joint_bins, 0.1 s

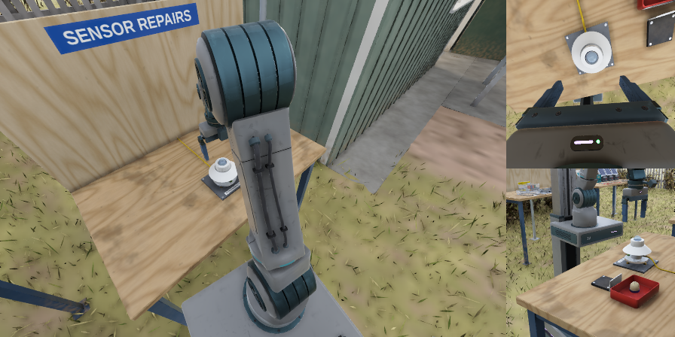R joints 0 15 -12 109 4 56 -15, 500 -77 207, 1 0 -100, 3 -100 0, 109. Torso joints 545. Base. Camera -10 109 695, 57 -35 -74, -53 -85 0

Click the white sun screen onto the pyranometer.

127 125 128 130 127 129 129 253 128 128 128 128
